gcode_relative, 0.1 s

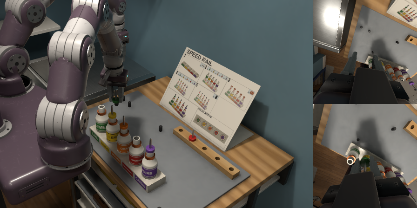R 405 118 1056, 7 5 -100, 67 -75 1, 29. L 513 274 1133, -1 0 -100, 18 -98 0, 47. Base. Camera -188 -831 1806, 53 63 -57, 78 -62 4

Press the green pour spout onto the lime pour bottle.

T1 G91 G1 X-8.2 Y13.8 Z3.2 A-0.2 B0.1 C1.7 S19.0
